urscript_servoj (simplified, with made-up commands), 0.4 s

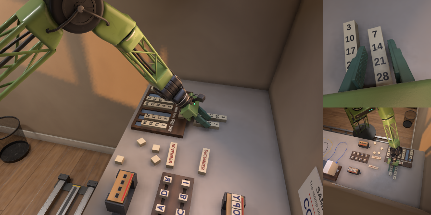R joints 1 55 92 -98 33 -46, 1066 -153 21, 51 -55 -66, -73 -68 0, 39. Torso joints 604. Base. Camera 490 -624 702, 44 63 -64, 82 -57 0
servoj([0.0226, 0.9629, 1.6009, -1.7169, 0.5772, -0.7975])
rq_move(161)
set_torso([0.604])
set_base([0.000, 0.000, 0.0000])

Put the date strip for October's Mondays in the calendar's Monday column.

servoj([0.0223, 0.9679, 1.6030, -1.7341, 0.5810, -0.7786])
set_base([0.000, 0.000, 0.0001])
